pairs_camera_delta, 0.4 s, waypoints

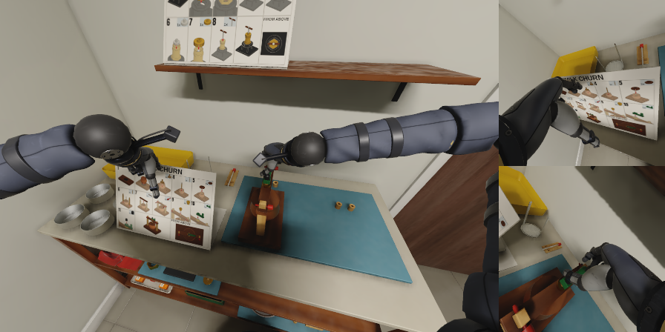R 67 11 562, -6 63 78, -30 -75 58, 16, tips 43 38 122, 15 92 125, 5 46 95, -10 38 76, -21 38 63. L -270 39 480, 0 78 63, 41 57 -71, 96, tips 15 13 123, 24 -106 124, 6 -106 125, -10 -40 66, -21 -39 59. Base. Camera 648, 0 -78 -63

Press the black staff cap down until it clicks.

R: position x=+0 y=+0 z=+0 rotation rx=+0.5 ry=+0.0 rz=+0.0 grip=+9 thumb thumb_x=+14 thumb_y=+65 thumb_z=-47 index index_x=+11 index_y=+49 index_z=-25 middle middle_x=-1 middle_y=+103 middle_z=+12 ring ring_x=-8 ring_y=+101 ring_z=+26 little little_x=-20 little_y=+78 little_z=+28 | L: thumb thumb_x=+0 thumb_y=+0 thumb_z=+0 index index_x=+0 index_y=+1 index_z=+0 middle middle_x=+0 middle_y=+0 middle_z=+0 ring ring_x=+0 ring_y=+0 ring_z=+0 little little_x=+0 little_y=+0 little_z=+0
